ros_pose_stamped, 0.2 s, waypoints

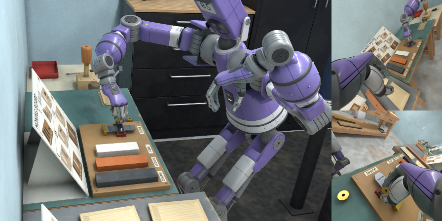R 489 -127 59, -1 -1 -100, -11 99 -1, 19, tips 16 29 124, 23 63 125, 7 63 125, -10 43 58. L 421 382 341, 0 0 -100, -65 76 0, 30, tips 15 -24 124, 21 -69 126, 4 -69 125, -12 -70 122. Base. Camera 1142 1139 834, -51 -73 -45, -85 53 9
right_pose: {position: {x: 0.4894, y: -0.1273, z: 0.0585}, orientation: {x: 0.056, y: -0.998, z: 0.004, w: 0.004}}
right_gripper: {position: 0.0185}
right_thumb: {thumb_x: 0.0158, thumb_y: 0.0295, thumb_z: 0.1242}
right_index: {index_x: 0.0234, index_y: 0.0631, index_z: 0.1254}
right_middle: {middle_x: 0.0066, middle_y: 0.0630, middle_z: 0.1253}
right_ring: {ring_x: -0.0101, ring_y: 0.0426, ring_z: 0.0579}
left_pose: {position: {x: 0.4208, y: 0.3819, z: 0.3411}, orientation: {x: -0.346, y: 0.938, z: -0.001, w: 0.001}}
left_gripper: {position: 0.0301}
left_thumb: {thumb_x: 0.0149, thumb_y: -0.0239, thumb_z: 0.1243}
left_index: {index_x: 0.0209, index_y: -0.0689, index_z: 0.1256}
left_middle: {middle_x: 0.0041, middle_y: -0.0693, middle_z: 0.1253}
left_ring: {ring_x: -0.0124, ring_y: -0.0695, ring_z: 0.1217}
base: {forward: 0.0000, left: 0.0000, turn_left: 0.000}

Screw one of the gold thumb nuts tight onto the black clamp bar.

right_pose: {position: {x: 0.4894, y: -0.1271, z: 0.0574}, orientation: {x: -0.105, y: -0.994, z: 0.003, w: 0.000}}
right_gripper: {position: 0.0037}
right_thumb: {thumb_x: 0.0166, thumb_y: 0.0351, thumb_z: 0.1230}
right_index: {index_x: 0.0233, index_y: 0.0604, index_z: 0.1250}
right_middle: {middle_x: 0.0065, middle_y: 0.0594, middle_z: 0.1241}
right_ring: {ring_x: -0.0100, ring_y: 0.0426, ring_z: 0.0578}
left_pose: {position: {x: 0.4212, y: 0.3819, z: 0.3405}, orientation: {x: -0.346, y: 0.938, z: 0.000, w: 0.000}}
left_gripper: {position: 0.0302}
left_thumb: {thumb_x: 0.0150, thumb_y: -0.0238, thumb_z: 0.1243}
left_index: {index_x: 0.0209, index_y: -0.0690, index_z: 0.1257}
left_middle: {middle_x: 0.0041, middle_y: -0.0693, middle_z: 0.1254}
left_ring: {ring_x: -0.0124, ring_y: -0.0696, ring_z: 0.1217}
base: {forward: -0.0001, left: 0.0002, turn_left: 0.000}
